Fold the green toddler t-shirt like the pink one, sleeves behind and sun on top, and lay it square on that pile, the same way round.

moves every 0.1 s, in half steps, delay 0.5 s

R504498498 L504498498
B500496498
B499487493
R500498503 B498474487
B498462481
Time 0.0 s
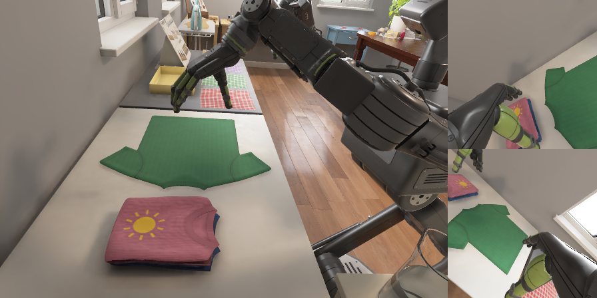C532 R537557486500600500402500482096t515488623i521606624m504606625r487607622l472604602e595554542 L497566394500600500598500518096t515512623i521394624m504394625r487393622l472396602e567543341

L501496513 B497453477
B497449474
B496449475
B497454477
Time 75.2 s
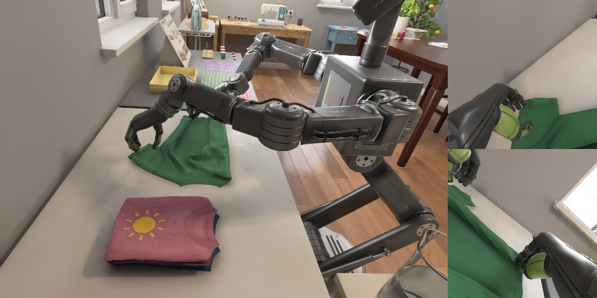C532 R481622500458591498409458496000t515539625i521551626m502547625r487547621l472549610e554564569 L451617428496600500600504504034t515478624i521429626m503429625r487429621l472426609e540570383

L501502498500500500500
L500508500
L502514501500500497500
L502516501
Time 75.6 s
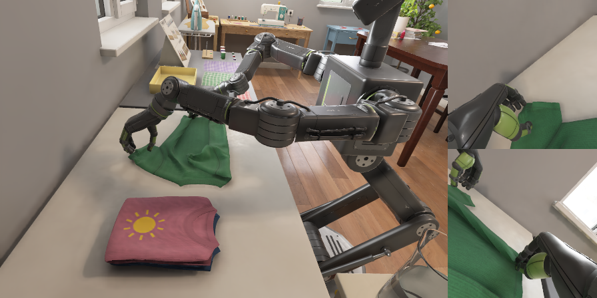C532 R481622500458591498409458496000t515539625i521551626m502547625r487547621l472549610e554564569 L449619428496600500600504504034t515478624i521429626m503429625r487429621l472426609e539571386

L501514498501500498500
L501510498501500498500
hold
hold
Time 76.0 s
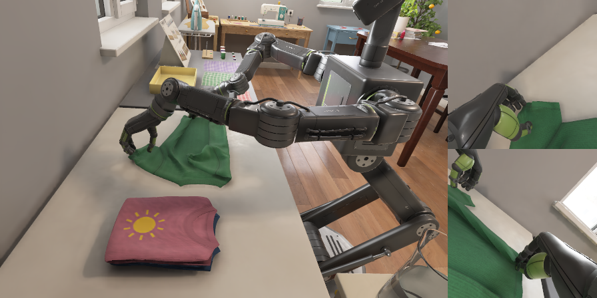C532 R481622500458591498409458496000t515539625i521551626m502547625r487547621l472549610e554564569 L449620429497600500600503504034t515478624i521429626m503429625r487429621l472426609e539572387

hold
L501500498
L501502498
L503504500
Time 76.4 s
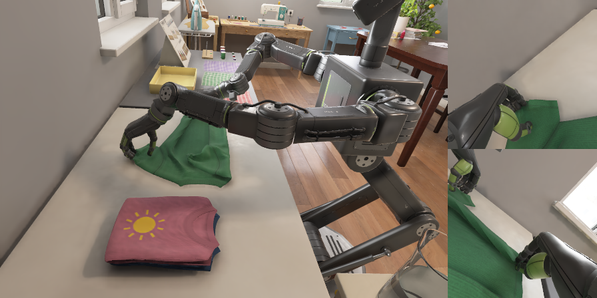C532 R481622500458591498409458496000t515539625i521551626m502547625r487547621l472549610e554564569 L449623429499600500600501504034t515478624i521429626m503429625r487429621l472426609e539573388

L503506500
L504506498
L504506498
hold
L501508498
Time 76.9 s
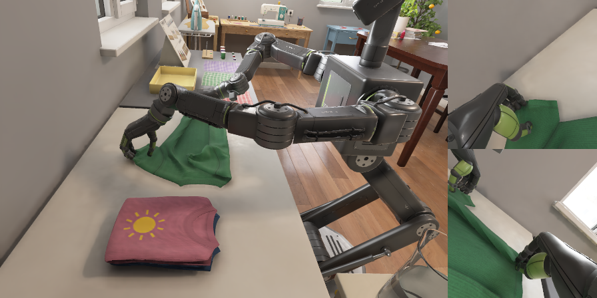C532 R481622500458591498409458496000t515539625i521551626m502547625r487547621l472549610e554564569 L449624429499600500600501504034t515478624i521429626m503429625r487429621l472426609e539574388

Li500501499
Lt500499500
L504508498
Li500499500r500503500l500504500
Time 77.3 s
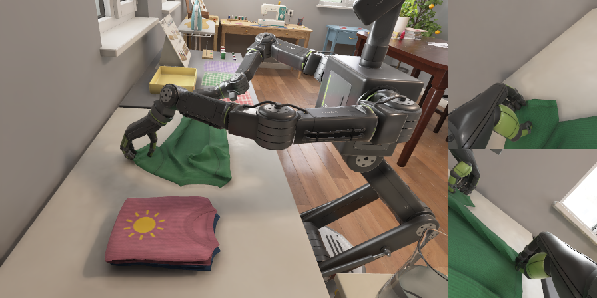C532 R481622500458591498409458496000t515539625i521551626m502547625r487547621l472549610e554564569 L449624429498600500600502504034t515477624i521429626m503429625r487429621l472426609e539574388

Lt500495499i500501500m501501500r500505500l500505500
Lt501492499i500503500m501502500
hold
Li500503500m500502500l500501500
Lt500493498i500505499m500503499r500502500l500502500
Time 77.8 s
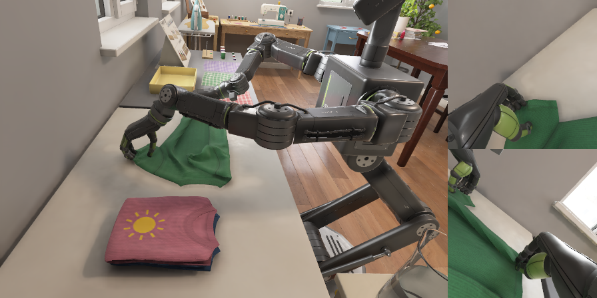C532 R481622500458591498409458496000t515539625i521551626m502547625r487547621l472549610e554564569 L449624429499600500600501504034t515478624i521429625m503429625r487429621l472427609e539574388

L506506499t501484495i500510498m500506499l500503500
L508506499t502477491i499514496m500508498r500502500
L510506497t502481493r500502500l500502500
L510506497i500508498m500505499r500503500l500503500
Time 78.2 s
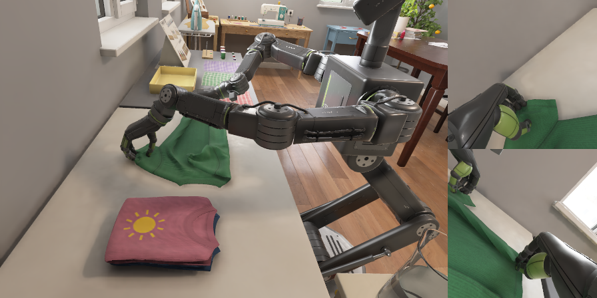C532 R481622500458591498409458496000t515539625i521551626m502547625r487547621l472549610e554564569 L449624429498600500600502504025t516471623i521431625m504431625r487434621l472431609e539574388

L510506497t501490497m500504500r500504500l500504500
L511506498t501490496i500510498m500504500r500504500
L511508498t501489496i499511497m500504500r500503500l500503500
L510508500t502488495i499513496m500504499r500503500l500504500
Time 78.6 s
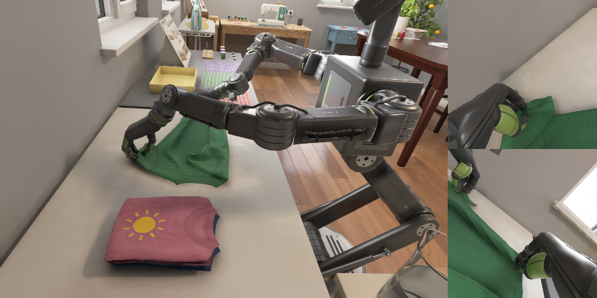C532 R481622500458591498409458496000t515539625i521551626m502547625r487547621l472549610e554564569 L449625429498600500600502504000t516455618i521441623m504438623r487436621l472434609e539574387

R501498498 L510508497t502487494m500504499r500503500
L510510497t502487494i499514496m500504499r500503500l501503500
L511510498m500504499
L511508498t502486493i499515495m500504498r500502500l500502500
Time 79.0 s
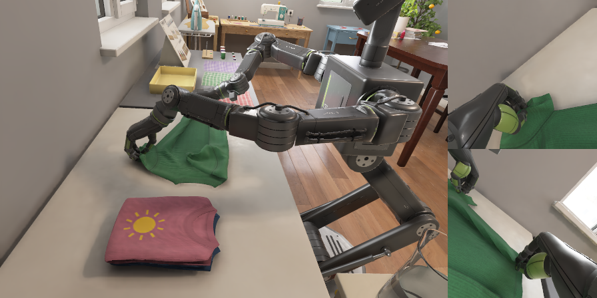C532 R481622500458591498409458496000t515539625i521551626m502547625r487547621l472549610e554564569 L450625429498600500600502504000t516453619i521441624m504442623r487440621l472438609e539574386

Lt502485493m500505498r500502500l500502500
hold
hold
Lt503484492i500516494r500501500
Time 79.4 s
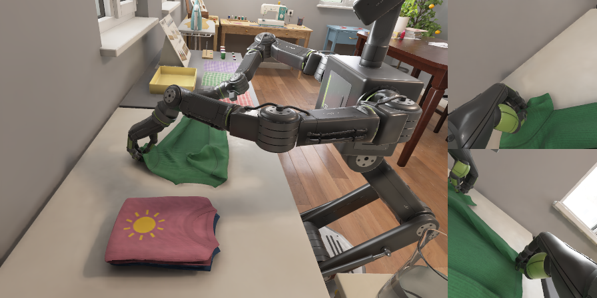C532 R481622500458591498409458496000t515539625i521551626m502547625r487547621l472549610e554564569 L451625429497600500600503504000t516453620i520441625m504444623r487444621l472442609e540574385

hold
hold
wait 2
L502496497500500500500m501505498
L502490497498500499500
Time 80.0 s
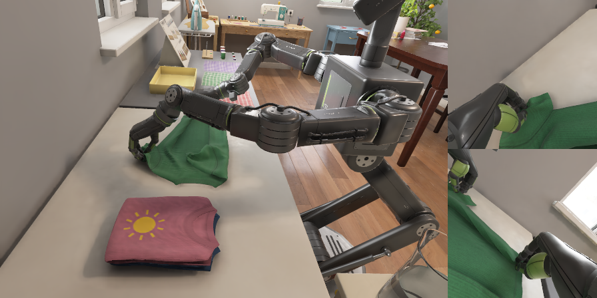C532 R481622500458591498409458496000t515539625i521551626m502547625r487547621l472549610e554564569 L452624429498600500600502504000t516453620i520441625m504445623r487447621l473444609e540574384

L502482494l500501500
L502472494499500502500t502483492
L503466490499500504500
L504466488499500504500r500501500
L506470485499500504500i499517494
L508472486
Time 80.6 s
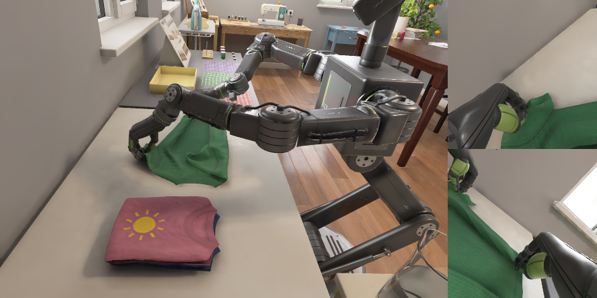C532 R481622500458591498409458496000t515539625i521551626m502547625r487547621l472549610e554564569 L452623429498600500600502504000t516453620i521441625m504445624r487447621l472445609e540573384

L508478486500500503500m500506498l500501500
L505484489500500503500t502482491r500501500
L505490494i500517493
Li500518493
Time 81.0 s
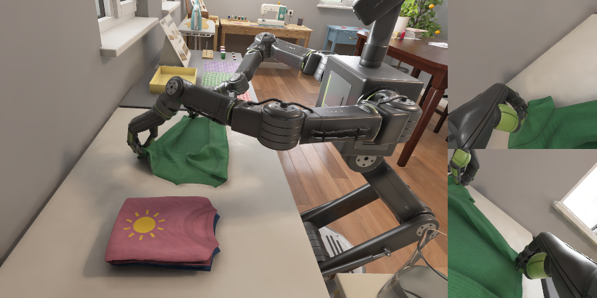C532 R481622500458591498409458496000t515539625i521551626m502547625r487547621l472549610e554564569 L452617426495600499600505504000t516453620i520441625m504445624r487447622l472445609e541570381

hold
Lm500506497
Lt502481491l500501500
L502496497
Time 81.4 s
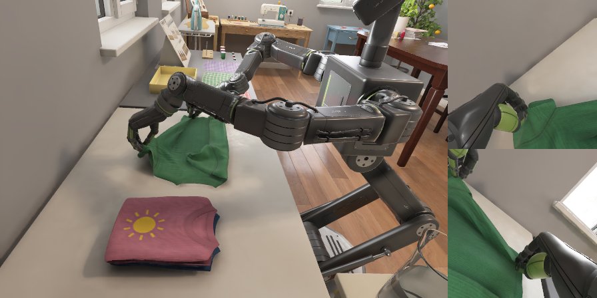C532 R481622500458591498409458496000t515539625i521551626m502547625r487547621l472549610e554564569 L453613424493600499600507504000t516453621i520441626m504446624r487448622l472446609e542568378

L508490496500500503500r500501500
L516482495501498506500
L524476495501498506500
L527474497501500506500
L530474497501500506500
L535476496500500507500
L540478497500500507500
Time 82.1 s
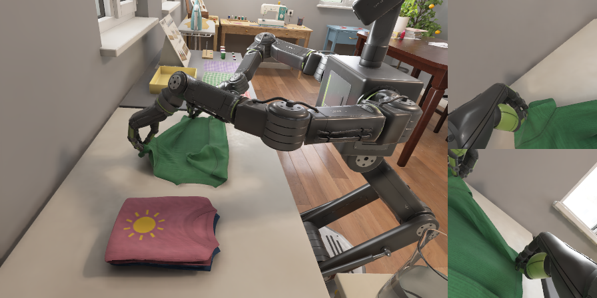C532 R481622500458591498409458496000t515539625i521551626m502547625r487547621l472549610e554564569 L454612424492600499600508504000t517453621i521441626m503447624r487449622l472447609e543568376

L546480498500500507500
L548484498500500507500
L552490500500500510500
L554494500500500510500
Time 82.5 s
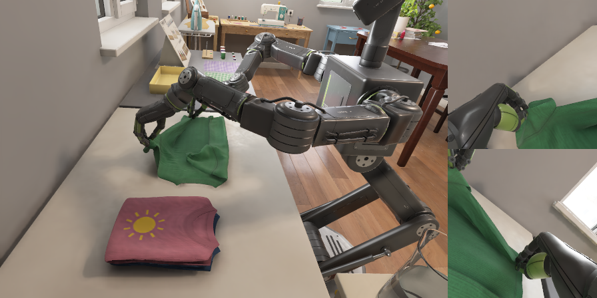C532 R481622500458591498409458496000t515539625i521551626m502547625r487547621l472549610e554564569 L459607423488599500599512505000t517453621i521441626m503447624r487449621l472447609e546565370

L554498500500502510500
L554502500500500510500
L552510500499500509500
L549516501499500509500
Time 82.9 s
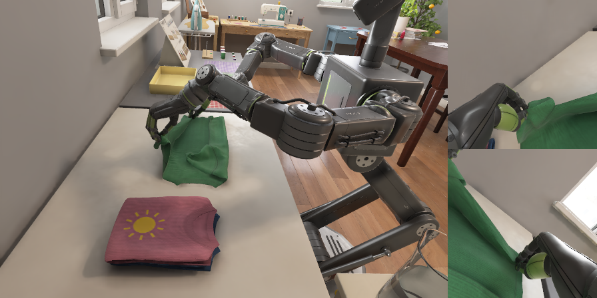C532 R481622500458591498409458496000t515539625i521551626m502547625r487547621l472549610e554564569 L469604423481598499598519505000t517453621i521441626m503447624r487449621l472447609e550564363

L548522502500500510500
L545524503500500510500
L540524502500500507500
L536524501500500507500
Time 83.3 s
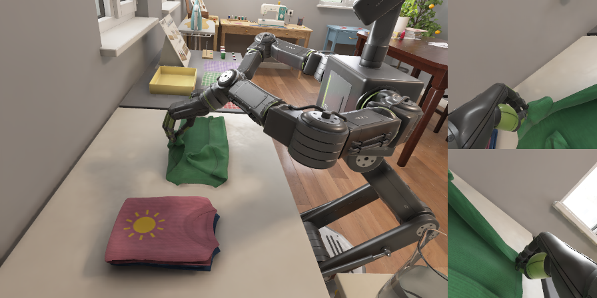C532 R481622500458591498409458496000t515539625i521551626m502547625r487547621l472549610e554564569 L480604423473596499596527505000t517453621i521441626m503447624r487449621l472447609e554565357

L533526502500500507500
L528526503500500507500
L524524500498500506500
L520522500499500504500
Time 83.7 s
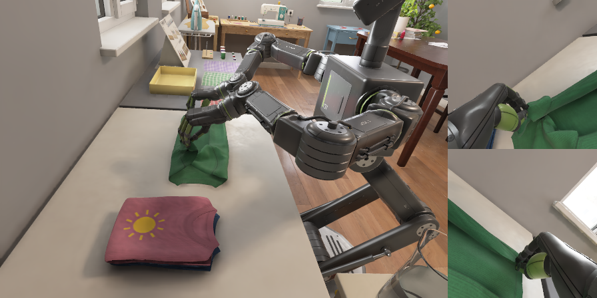C532 R481622500458591498409458496000t515539625i521551626m502547625r487547621l472549610e554564569 L489609424466594499594534505000t517453621i521441626m503447624r487449621l472447609e556569353

L516520499500500503500
L510512500500500503500
hold
hold
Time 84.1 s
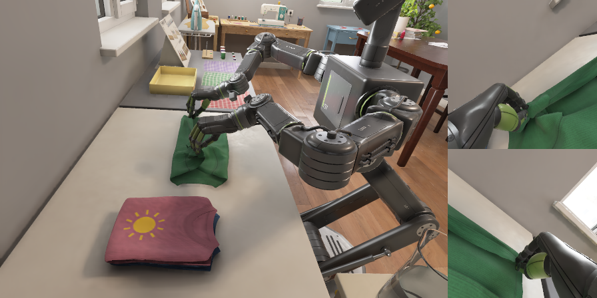C532 R481622500458591498409458496000t515539625i521551626m502547625r487547621l472549610e554564569 L495614424461592498592539505000t517453621i521441626m503447624r487449621l472447609e557573352

hold
hold
hold
R503496500501500496500 L503496500500500497500
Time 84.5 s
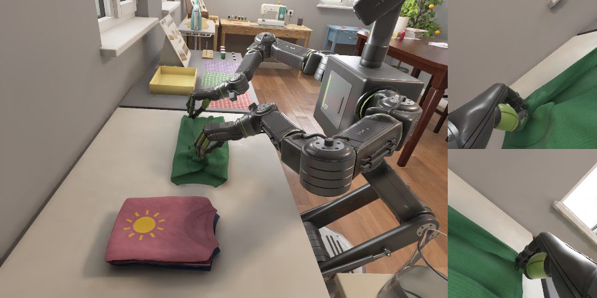C532 R481622500458591498409458496000t515539625i521551626m502547625r487547621l472549610e554564569 L497618424459591498591541505000t517453621i521441626m503447624r487449621l472447609e558575352

R503494500500502490500t503525489i499487495m502497498r500504501l499504500 L503496500499502494500t501488494i499514495m501502499r500497501l500497501
R503492500500502490500t501506496i500504500m501510501r500511501l499510501 L503496500500502493500t499505500i500502498m501492500r500492500l499491501
R504490498501500488500t500488499i499514500m500521501r500520501l500521500 L506496499500500493500t499520503i500491499m501488500r500483500l500484500
R506492499501500486500t500482500i499516500m501520500r500515500l501519500 L507494500501500491500t499524504i500489500m500487501r501487500
R506492499501500486500t500482501i499515499m501514499r501507499l501511499 L507492500500500490500t499519503i500489501m500490502r501491500
R506492499501500486500t500492500i500507499m501505499r500506499l501505499 L508492499500500490500t499508501i500496500r500495500l500495500
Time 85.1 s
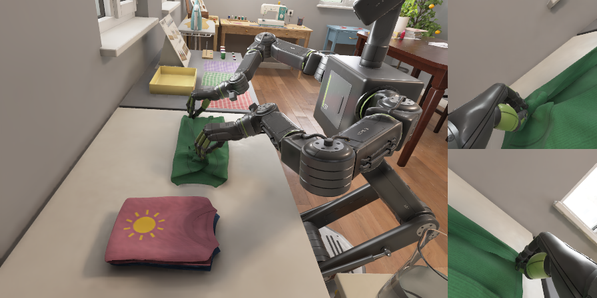C532 R481622500460592498408460496000t515539625i521551626m502547625r487547621l472549610e554563568 L498618425460592498592540504000t517453621i521441626m503447624r487449622l472447609e557574352

R506492499501500486500t500498500 L510492500501500488500t500501500m500498500
R507492500499500487500l500501500 L510492500501500488500
R510492500499500487500 L510492500501500488500
R509488501501500488500 L512488501500500490500
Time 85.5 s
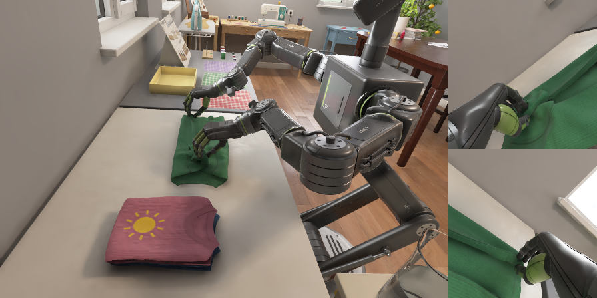C532 R482621500469595499405469496024t515528624i521566626m504567626r487566622l472570610e554559568 L499617425466594499594534504025t515473624i521432625m504434625r488434622l472432609e558573352

R510484500501500488500 L513484499500500490500
R511482498501500491500 L514482501500500490500
R513480499500500493500 L514480501500500493500
R513480499500500493500 L514478501500500493500
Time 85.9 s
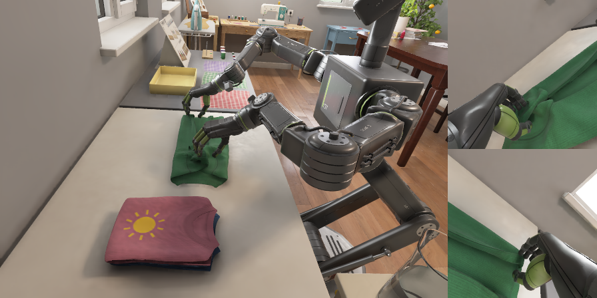C532 R484620500479598499402479496032t515523624i521570625m504570625r487571621l472573609e554557567 L501616425474597499596526504031t515476624i521430625m504430625r488430622l472428609e558571352

R512482501499500494500 L513480499500500493500
R508488499500500497500 L507488500
R504494501
L503498500
